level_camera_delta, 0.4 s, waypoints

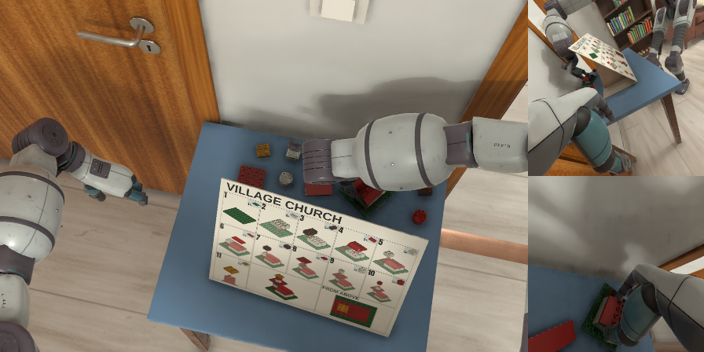R 201 1397 559, 17 96 -20, 75 0 66, 36, tips 21 19 153, 22 96 155, 9 56 79. L -355 1354 503, 0 100 0, -99 0 13, 50, tips 21 -10 153, 21 -106 155, 8 -54 93. Base. Camera 1449, -2 93 38, 100 2 0

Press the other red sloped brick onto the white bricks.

R501501498500492501484t503538491i504465491m500500500 L500500501501500500499t500500500i500500500m500500499 B500500500
